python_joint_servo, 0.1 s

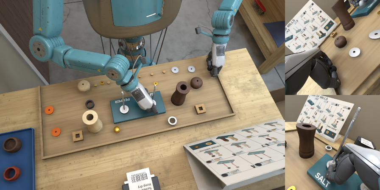R joints 33 26 -54 108 22 -60 58, 449 -14 40, -6 40 -91, 98 19 2, 8, tips 18 30 106, 18 62 108, 6 44 68. L joints -17 56 -17 132 13 -55 45, 336 286 7, 2 0 -100, -99 11 -2, 13, tips 17 -27 106, 18 -67 107, 6 -43 74. Torso joints 341. Base. Camera 735 -155 819, -39 13 -91, 24 97 4
right.servo_j([0.571, 0.454, -0.950, 1.888, 0.382, -1.044, 1.007])
right.gripper.move(0.008)
right.move_thumb(0.018, 0.030, 0.106)
right.move_index(0.018, 0.062, 0.108)
right.move_middle(0.006, 0.044, 0.068)
left.servo_j([-0.289, 0.976, -0.290, 2.302, 0.221, -0.968, 0.790])
left.gripper.move(0.013)
left.move_thumb(0.017, -0.027, 0.106)
left.move_index(0.018, -0.067, 0.107)
left.move_middle(0.006, -0.043, 0.074)
torso.move(0.341)
base.move(0.000, 0.000, 0.000)

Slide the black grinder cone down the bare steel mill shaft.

right.servo_j([0.572, 0.454, -0.949, 1.891, 0.383, -1.047, 1.007])
right.gripper.move(0.012)
right.move_thumb(0.018, 0.027, 0.107)
right.move_index(0.018, 0.063, 0.108)
right.move_middle(0.006, 0.044, 0.067)
left.servo_j([-0.280, 0.977, -0.295, 2.298, 0.231, -0.975, 0.786])
left.gripper.move(0.009)
left.move_thumb(0.018, -0.029, 0.106)
left.move_index(0.018, -0.062, 0.107)
